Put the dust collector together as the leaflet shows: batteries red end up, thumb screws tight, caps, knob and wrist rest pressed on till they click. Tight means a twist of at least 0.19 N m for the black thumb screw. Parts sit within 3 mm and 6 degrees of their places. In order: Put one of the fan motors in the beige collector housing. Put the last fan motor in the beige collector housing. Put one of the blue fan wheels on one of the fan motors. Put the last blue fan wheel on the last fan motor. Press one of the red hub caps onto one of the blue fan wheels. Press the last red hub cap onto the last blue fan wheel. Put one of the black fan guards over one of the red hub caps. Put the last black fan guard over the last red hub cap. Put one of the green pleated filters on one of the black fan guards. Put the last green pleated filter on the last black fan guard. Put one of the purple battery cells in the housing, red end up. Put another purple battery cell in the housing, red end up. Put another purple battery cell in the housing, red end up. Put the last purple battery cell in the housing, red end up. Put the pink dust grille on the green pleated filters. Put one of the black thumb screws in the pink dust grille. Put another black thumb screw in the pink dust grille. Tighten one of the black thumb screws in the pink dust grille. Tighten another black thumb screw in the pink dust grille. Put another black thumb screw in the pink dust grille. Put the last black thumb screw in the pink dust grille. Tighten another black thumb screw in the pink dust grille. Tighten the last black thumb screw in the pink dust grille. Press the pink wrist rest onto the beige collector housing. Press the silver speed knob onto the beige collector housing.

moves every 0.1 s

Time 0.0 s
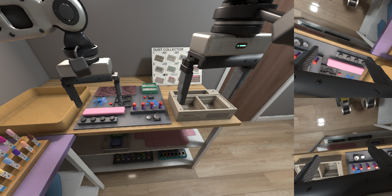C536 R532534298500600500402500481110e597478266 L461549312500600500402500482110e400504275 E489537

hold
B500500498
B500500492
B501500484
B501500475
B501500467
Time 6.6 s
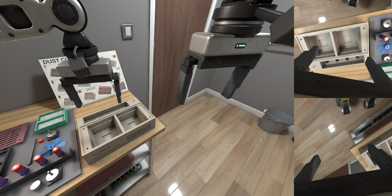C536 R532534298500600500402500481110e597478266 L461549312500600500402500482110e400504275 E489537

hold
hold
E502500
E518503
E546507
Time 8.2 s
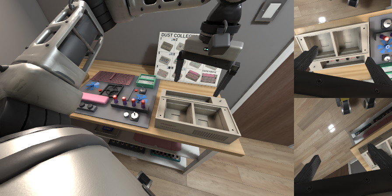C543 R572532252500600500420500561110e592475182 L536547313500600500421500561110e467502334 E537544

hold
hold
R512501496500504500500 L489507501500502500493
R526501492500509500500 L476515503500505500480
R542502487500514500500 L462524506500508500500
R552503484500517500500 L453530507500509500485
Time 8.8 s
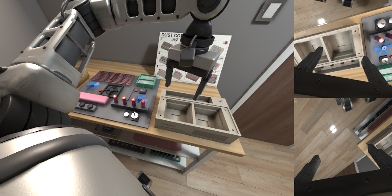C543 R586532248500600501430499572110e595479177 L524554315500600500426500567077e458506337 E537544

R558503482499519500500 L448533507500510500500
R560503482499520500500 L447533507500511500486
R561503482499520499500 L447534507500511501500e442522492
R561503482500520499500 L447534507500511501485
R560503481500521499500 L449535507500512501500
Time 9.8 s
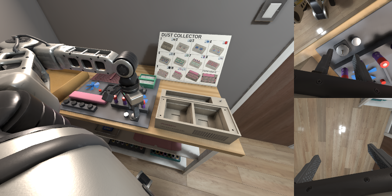C543 R645535229499600500492499600110e603493171 L484587320501600500448500586046e411527326 E537544

R518500495
hold
R501500501500500499500
hold
L500502501
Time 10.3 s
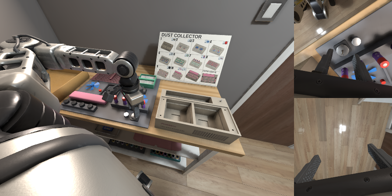C543 R648535229500600500495500600110e604493173 L484587320500600500448500585046e412527326 E537544

L501512501
L501522500
L501523500
L500518500500500500492
L500510500
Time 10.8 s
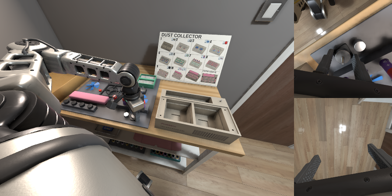C543 R648535229500600500495500600110e604493173 L484596321500600500448500585038e413529327 E537544

hold
hold
L500499500500500500484
hold
L500498500
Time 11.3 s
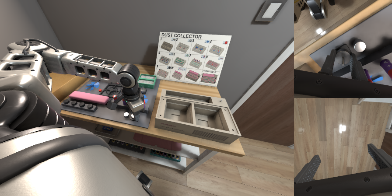C543 R648535229500600500495500600110e604493173 L484596321500600500448500585032e413530327 E537544

L500488499
L503476500
L512465500e510487506
L523460500
R500500500 L537465500
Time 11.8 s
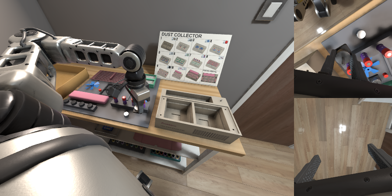C543 R648535229500600500495500600110e604492173 L491580321500600500448500585032e417524330 E537544

L549475500
L556487499
L558494499
L558500499
L555502500
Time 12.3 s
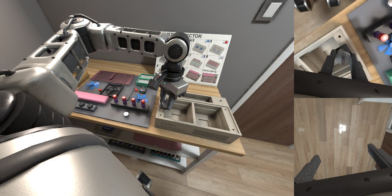C543 R648534229500600500495500600110e603492173 L520575320499600500448500585032e448518339 E537544

L545503500500501499500
L533503500e531497499
L517502500e516497499
hold
hold
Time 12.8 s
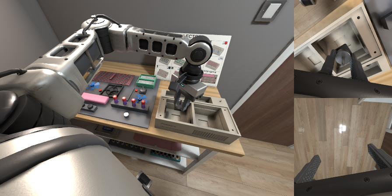C543 R648535229500600500495500600110e604493173 L532577320500600500449500586032e463518340 E537544

hold
L500509500501500499500
L500519500502499497500
L500529500503499496500
L500534499503499495500
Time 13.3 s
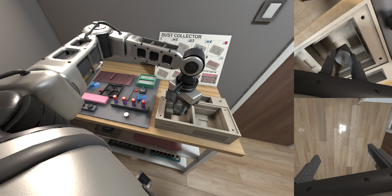C543 R648535229500600500495500600110e604493173 L532586320505600503448500585032e461522340 E537544

L500531499503499495500
L500524499502499495500
L500515499502500497500
L500509499501500498500
L499503499
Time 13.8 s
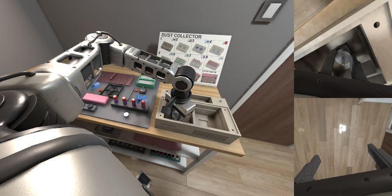C543 R648535229500600500495500600110e604493173 L532595319511599506447500585032e460528341 E537544

L497501499500500500500
L498502499499500502500
L499503499497500505500
L499504499496500507500
L499505500496500508500
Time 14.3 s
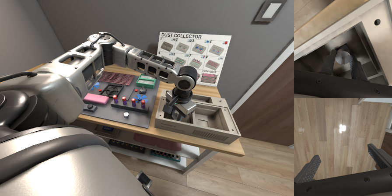C543 R648535229500600500495500600110e604493173 L532596319504600503447500585032e461528340 E537544

L500504500496500506500
L500503500e506498499
hold
hold
hold
L500501500500500501512
